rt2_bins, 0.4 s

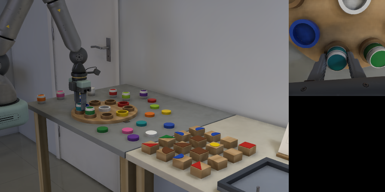R 348 -132 47, -1 0 -100, 0 -100 0, 39. Camera -478 -1511 522, 63 73 -26, 75 -66 0

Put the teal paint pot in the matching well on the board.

0 128 128 127 128 128 128 121
